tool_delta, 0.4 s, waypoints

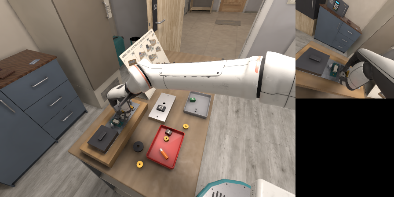R -153 497 401, -2 100 -2, -79 -1 61, 9, tips 22 46 176, 22 88 178, 9 64 91, -14 60 81, -31 59 74. Base. Camera 581, -5 70 71, 100 7 0

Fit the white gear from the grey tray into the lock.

R500499508500500500491t500505498i501495499m500499500r500500500l501500500 B500500500
